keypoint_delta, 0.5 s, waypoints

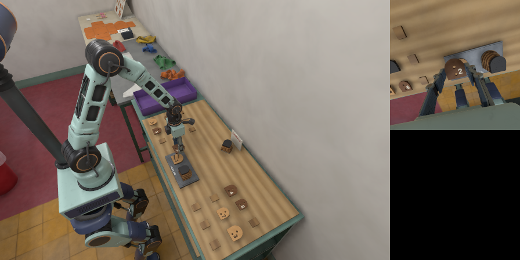R -119 882 709, 0 100 0, 44 0 -90, 56. Base. Camera 995, -2 73 68, 100 3 0

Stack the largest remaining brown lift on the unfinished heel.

R500499482505501490497500508
